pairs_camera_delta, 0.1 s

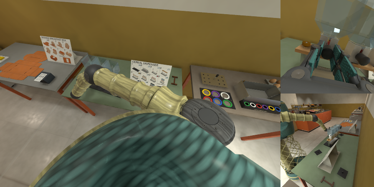R -501 -176 964, 35 -79 50, 94 29 -19, 28. Base. Head -34 57. Camera 1637, 0 -54 -84

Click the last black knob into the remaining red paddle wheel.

position x=+1 y=-2 z=+1 grip=-13 | base forward=+0 left=+0 turn_left=+0.0 | head pan=+0.1 tilt=+0.0
